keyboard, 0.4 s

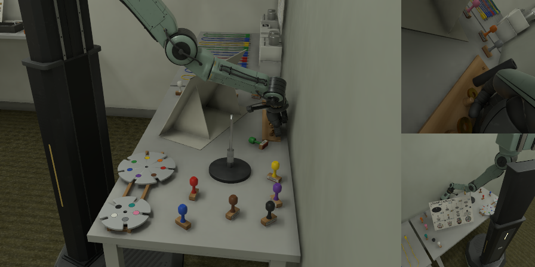R 297 720 1348, 26 97 -1, 7 0 100, 15, tips 22 32 129, 23 80 130, 8 52 90, -13 48 80. Base. Camera 728, 0 47 88, 100 0 0

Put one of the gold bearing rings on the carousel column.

> x7 thumb 0 3 0 index 0 -4 1
